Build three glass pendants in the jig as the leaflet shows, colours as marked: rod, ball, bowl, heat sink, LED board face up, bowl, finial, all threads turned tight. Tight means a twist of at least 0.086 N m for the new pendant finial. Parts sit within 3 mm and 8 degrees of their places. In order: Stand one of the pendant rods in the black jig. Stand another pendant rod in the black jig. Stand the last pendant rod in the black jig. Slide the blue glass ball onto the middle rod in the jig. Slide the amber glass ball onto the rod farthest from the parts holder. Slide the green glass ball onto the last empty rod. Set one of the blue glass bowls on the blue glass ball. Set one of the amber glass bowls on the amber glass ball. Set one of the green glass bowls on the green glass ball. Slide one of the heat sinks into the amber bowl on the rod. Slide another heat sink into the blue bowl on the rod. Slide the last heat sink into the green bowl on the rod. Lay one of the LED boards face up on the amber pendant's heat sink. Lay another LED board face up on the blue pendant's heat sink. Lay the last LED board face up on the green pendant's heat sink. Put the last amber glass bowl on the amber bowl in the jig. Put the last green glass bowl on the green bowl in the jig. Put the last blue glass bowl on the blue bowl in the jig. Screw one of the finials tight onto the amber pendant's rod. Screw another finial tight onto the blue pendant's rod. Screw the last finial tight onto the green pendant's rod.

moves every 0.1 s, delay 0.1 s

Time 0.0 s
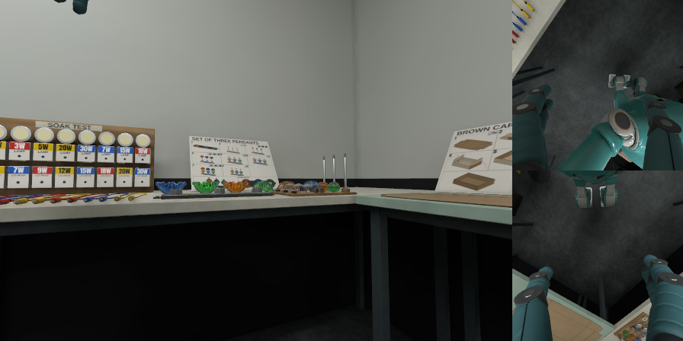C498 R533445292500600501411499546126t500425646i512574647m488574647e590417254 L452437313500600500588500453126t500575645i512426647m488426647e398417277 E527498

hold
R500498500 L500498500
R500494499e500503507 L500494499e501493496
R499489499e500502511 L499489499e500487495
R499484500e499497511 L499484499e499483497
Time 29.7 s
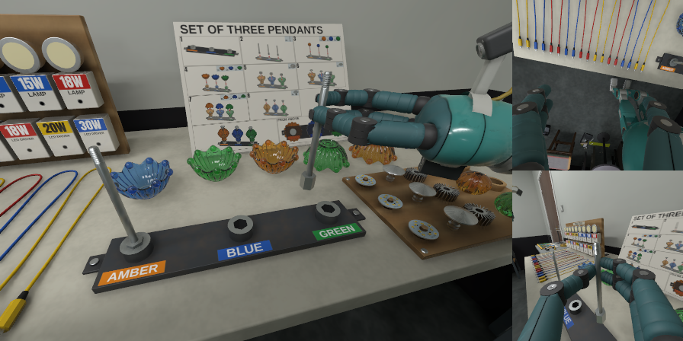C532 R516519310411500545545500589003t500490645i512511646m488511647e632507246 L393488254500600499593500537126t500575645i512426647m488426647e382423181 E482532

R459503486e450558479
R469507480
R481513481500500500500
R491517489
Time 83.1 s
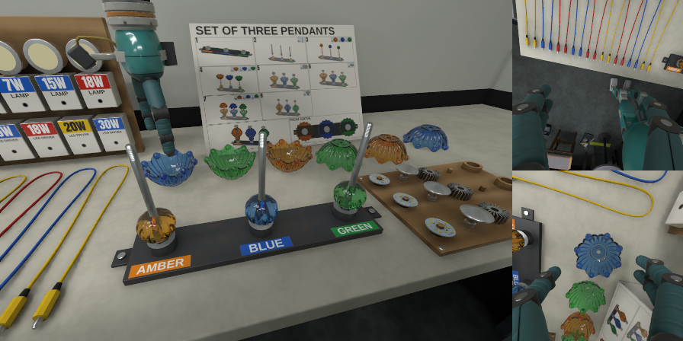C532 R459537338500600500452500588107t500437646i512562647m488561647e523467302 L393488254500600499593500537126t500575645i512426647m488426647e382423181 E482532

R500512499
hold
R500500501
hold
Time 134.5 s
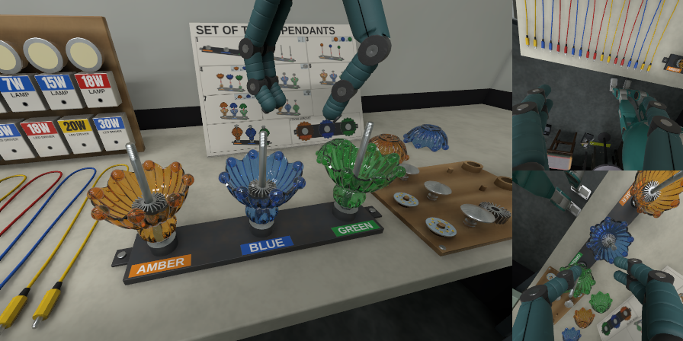C532 R513513306500600500420499559046t500468646i512531647m488531647e585447305 L393488254500600499593500537126t500575645i512426647m488426647e382423181 E482532

R565509505500518499500
R564513504499518499500
R564512504499517500500e549496457
R564512505500517500500
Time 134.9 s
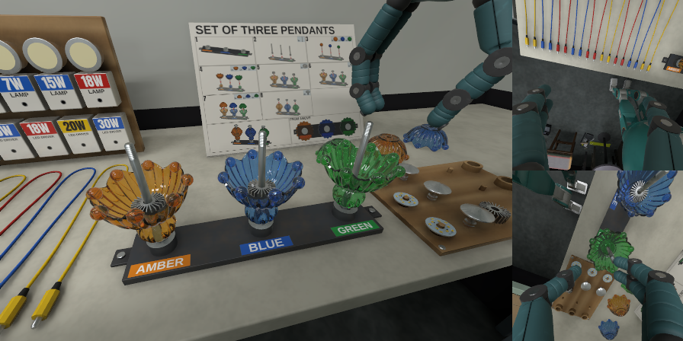C532 R541516307500600500438500578046t500468646i512531647m488531647e610447291 L393488254500600499593500537126t500575645i512426647m488426647e382423181 E482532

R563512505500517499500
R564514505500518499500
R562515505500517500500
R557522504500515500500
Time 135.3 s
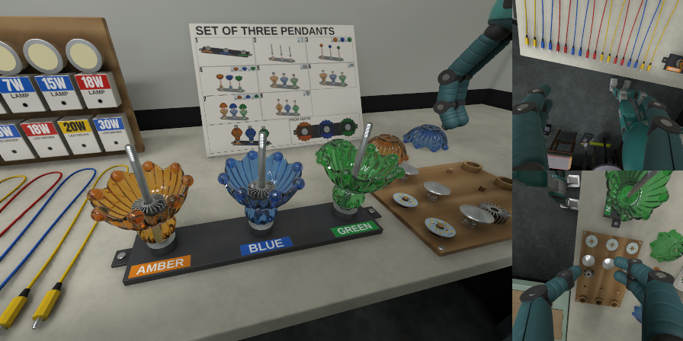C532 R569522309500600500460500592046t500468646i512531647m488531647e627445271 L393488254500600499593500537126t500575645i512426647m488426647e382423181 E482532

R548530503500513499500
R532537502500509499500
R519541502500505500500
R509535501500503500500
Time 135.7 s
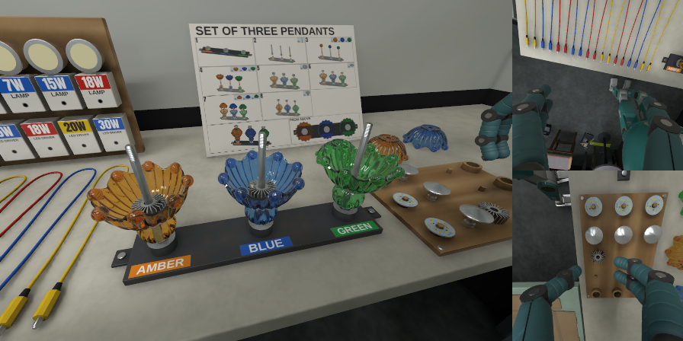C532 R587536310500600500476500597046t500468646i512531647m488531647e632444261 L393488254500600499593500537126t500575645i512426647m488426647e382423181 E482532

R503527500
R500515500
hold
hold
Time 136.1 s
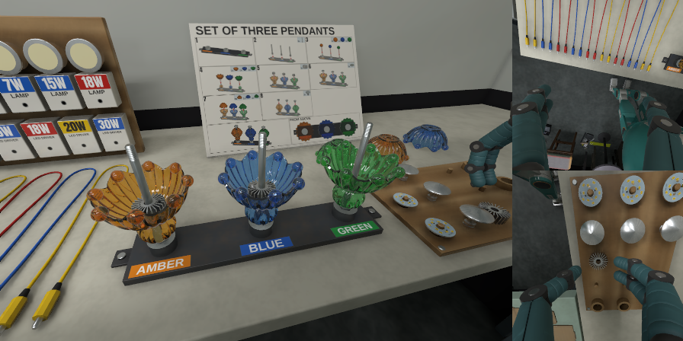C532 R588545311500600499478500598046t500468646i512531647m488531647e631447264 L393488254500600499593500537126t500575645i512426647m488426647e382423181 E482532

hold
R500509500
R501518499
R501521499
R500518500501500500500
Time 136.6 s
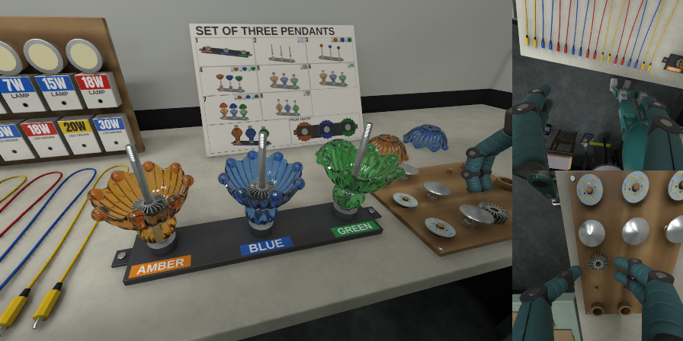C532 R588549311500600500478500598046t500468646i512531647m488531647e631449266 L393488254500600499593500537126t500575645i512426647m488426647e382423181 E482532

R500511500
R500504500
hold
hold
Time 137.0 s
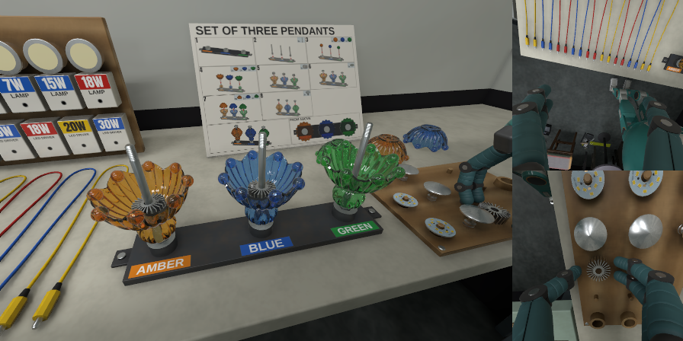C532 R589554311500600500478500598046t500468646i512531647m488531647e630451268 L393488254500600499593500537126t500575645i512426647m488426647e382423181 E482532

Rt500504500i500496500m500495500
Rt500512500i500488500m500487500
Rt500512500i500488500m500487500
Rt500512500i500488500m500488500
Rt500503499i500498499m500497499
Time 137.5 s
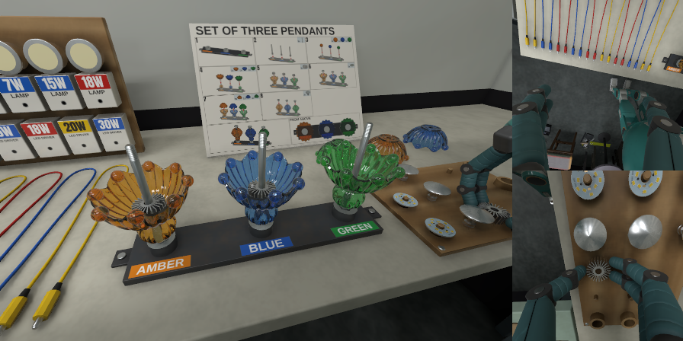C532 R588554311500600500478500598029t500476646i512523647m488522647e630451268 L393488254500600499593500537126t500575645i512426647m488426647e382423181 E482532

Rt500506497i500497498m500495497
R500501499t500509495i500495497m500493496
Rt500509496
R500500500t500510497i500493498m500492498
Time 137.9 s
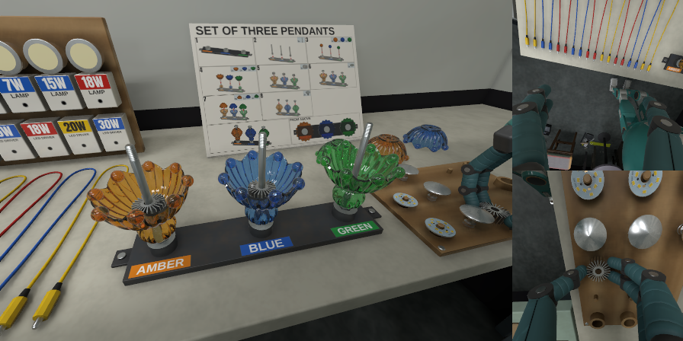C532 R588554311500600500478500598027t500477645i512522646m488522647e630451268 L393488254500600499593500537126t500575645i512426647m488426647e382423181 E482532

Rt500509498
hold
hold
R500498500
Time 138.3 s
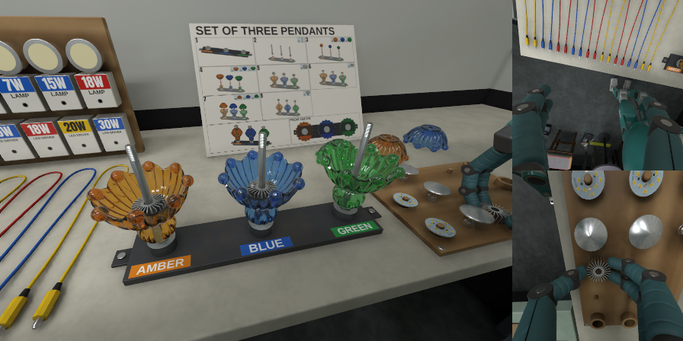C532 R589554311500600500478500598027t500478645i512522646m488522647e630451268 L393488254500600499593500537126t500575645i512426647m488426647e382423181 E482532

R500491500
R499481500
R493468500
R485459501500499500500
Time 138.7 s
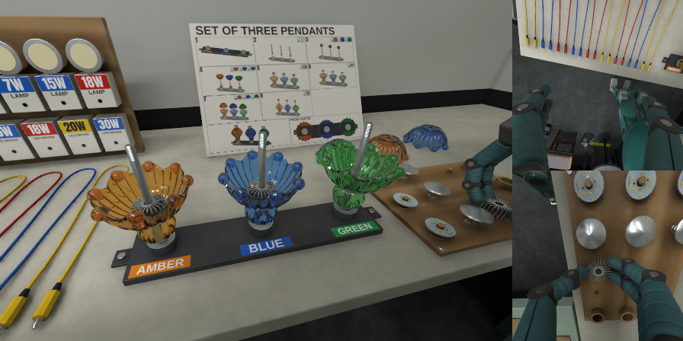C532 R588550311500600500478500598027t500478645i512522646m488521647e631449266 L393488254500600499593500537126t500575645i512426647m488426647e382423181 E482532

R473460501
R464465501
R457472500499499499500e488499521
R454477501
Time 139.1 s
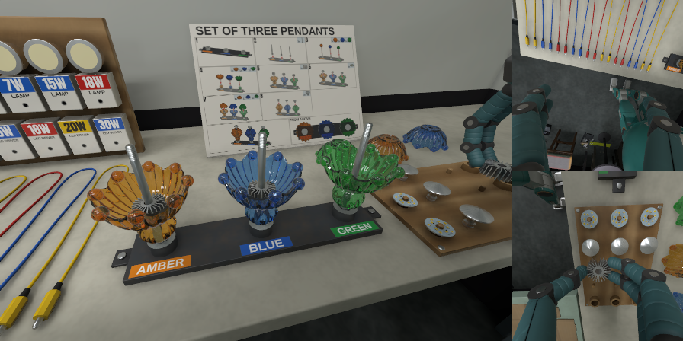C532 R578534311500600501477499597027t500478645i512522646m488521647e630446266 L393488254500600499593500537126t500575645i512426647m488426647e382423181 E482532

R452479501500499500500
R452479500500499500500
R452479500500499500500
R453480501500499500500
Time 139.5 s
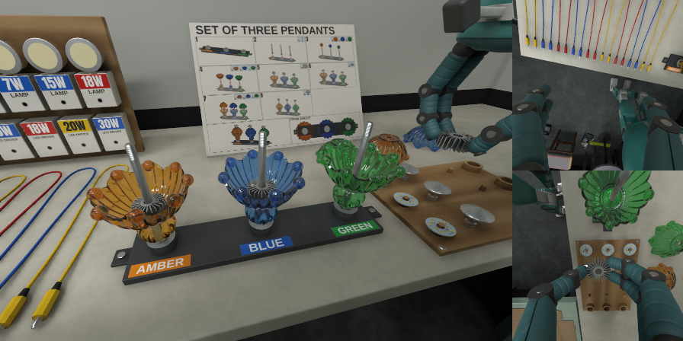C532 R557524311501600500475500597027t500478645i512522646m488521647e622447279 L393488254500600499593500537126t500575645i512426647m488426647e382423181 E482532

R454480501
R457482501500499501500
R468490500
R481499500
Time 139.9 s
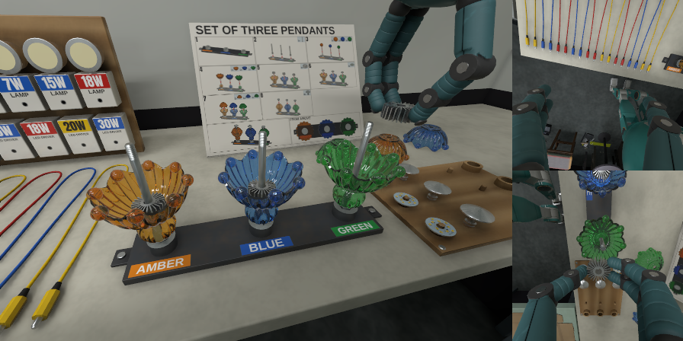C532 R538515311500600500474500597027t500478645i512522646m488521647e609446292 L393488254500600499593500537126t500575645i512426647m488426647e382423181 E482532

R491501500
hold
hold
hold
